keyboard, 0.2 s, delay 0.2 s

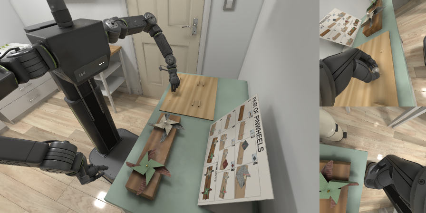R -245 538 247, 53 68 50, -61 72 -32, 8, tips 12 25 104, 13 54 105, 5 37 62, -8 34 56, -18 33 50. L 52 633 866, 0 100 0, -19 0 98, 12, tips 12 -24 104, 20 -49 105, 5 -49 106, -8 -34 50, -18 -34 45. Base. Camera 1438, -4 67 74, 100 6 0

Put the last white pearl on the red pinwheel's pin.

R> d3 f2 s3 i7 e12 j1 L> a8 r26 s36 e1 x12
